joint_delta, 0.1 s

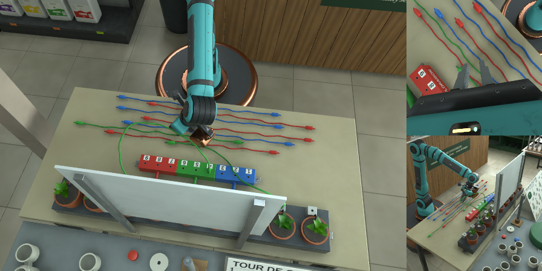R joints -9 2 110 -23 88 -48, 591 -4 74, -24 -43 -87, -88 48 1, 25. Camera 1138 201 1023, -48 -10 -87, -17 99 -2

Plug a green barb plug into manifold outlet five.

R501527478491486488500
